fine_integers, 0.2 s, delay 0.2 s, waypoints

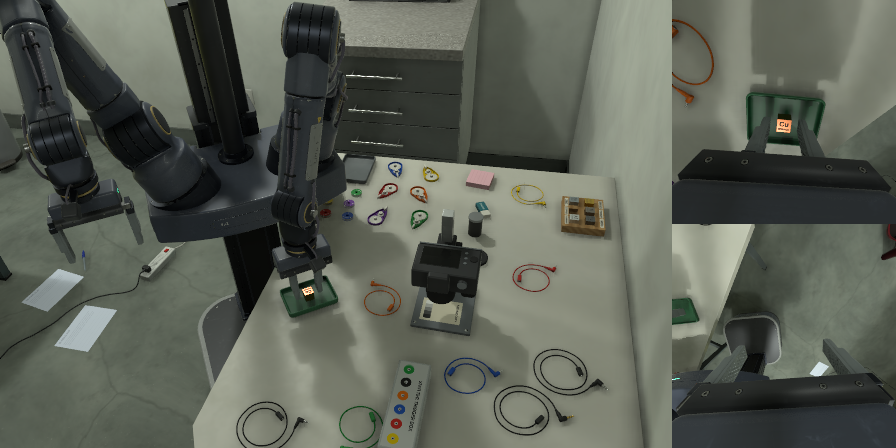R 329 -301 250, 0 0 -100, 0 -100 0, 110. L 371 46 29, -1 0 -100, 3 -100 0, 39. Base. Camera 1238 -120 923, -74 21 -64, 33 94 -8
32908,-30099,25022,-31402,0,31,11000,37145,4615,2941,-31402,-461,94,3852,0,0,0

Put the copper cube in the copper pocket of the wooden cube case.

32901,-30091,25028,-31409,0,16,11000,37146,4598,2949,-31411,-454,88,0,52,31,-11
